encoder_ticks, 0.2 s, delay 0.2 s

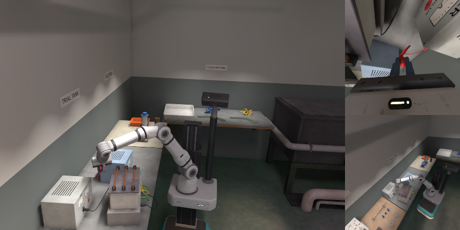R joints 49 29 73 -33 82 -80, 355 -525 207, -43 -32 -84, 60 -80 0, 13. Torso joints 339. Base. Camera 1695 119 1048, -94 -14 -31, -16 99 4
2608,2381,2882,1674,2977,1143,13,339,0,0,2048

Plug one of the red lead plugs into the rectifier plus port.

2576,2251,3074,1629,2717,878,0,339,0,0,2048
